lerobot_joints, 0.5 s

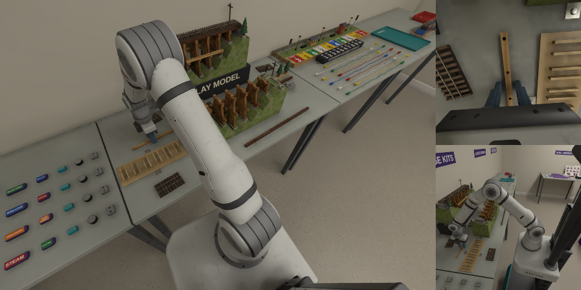R joints -15 41 99 0 40 97, 598 140 14, 0 0 -100, -99 -13 0, 28. Torso joints 503. Base. Head -27 53. Camera -11 117 676, 53 -27 -80, -45 -89 0
{"j1.pos": -14.5, "j2.pos": 41.3, "j3.pos": 99.2, "j4.pos": 0.2, "j5.pos": 39.6, "j6.pos": 97.0, "grip.pos": 26, "t1.pos": 503.4, "forward.pos": 0.0, "left.pos": 0.0, "turn_left.pos": 0.0, "pan.pos": -27.0, "tilt.pos": 53.3}

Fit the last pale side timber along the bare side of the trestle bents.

{"j1.pos": -14.6, "j2.pos": 41.4, "j3.pos": 99.3, "j4.pos": 0.2, "j5.pos": 39.6, "j6.pos": 97.1, "grip.pos": 7, "t1.pos": 503.4, "forward.pos": 0.0, "left.pos": 0.0, "turn_left.pos": 0.0, "pan.pos": -27.0, "tilt.pos": 53.3}
